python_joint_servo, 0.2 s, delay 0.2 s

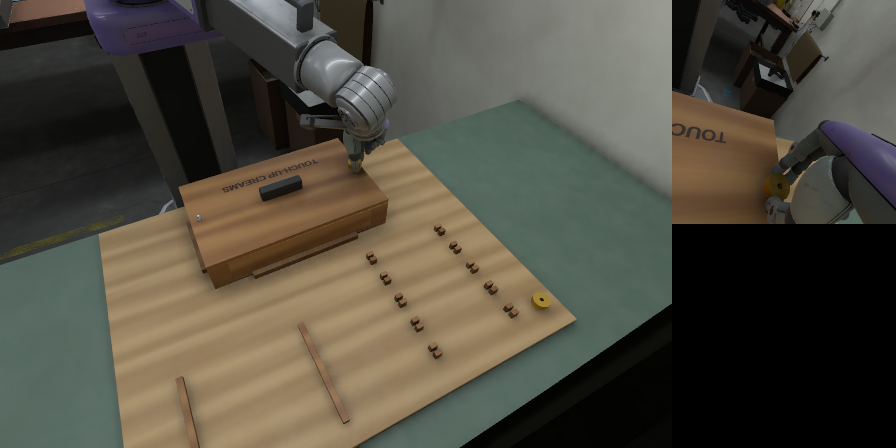R joints -17 82 210 28 -105 -128, 604 246 897, 0 0 -100, -84 55 -1, 20, tips 14 30 122, 24 65 123, 6 64 123, -8 30 74, -17 31 65. Torso joints 700. Base. Camera 1110 -55 1384, -59 30 -75, 46 89 0
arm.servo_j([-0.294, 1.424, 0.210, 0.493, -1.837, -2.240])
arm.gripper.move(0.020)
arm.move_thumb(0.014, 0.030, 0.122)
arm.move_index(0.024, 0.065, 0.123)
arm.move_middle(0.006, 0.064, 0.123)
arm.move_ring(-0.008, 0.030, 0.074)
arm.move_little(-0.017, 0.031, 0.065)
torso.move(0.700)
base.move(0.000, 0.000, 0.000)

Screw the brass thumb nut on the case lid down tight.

arm.servo_j([-0.231, 1.402, 0.124, 0.653, -1.362, -1.578])
arm.gripper.move(0.004)
arm.move_thumb(0.017, 0.043, 0.118)
arm.move_index(0.023, 0.058, 0.121)
arm.move_middle(0.006, 0.059, 0.120)
arm.move_ring(-0.008, 0.028, 0.068)
arm.move_little(-0.016, 0.030, 0.060)
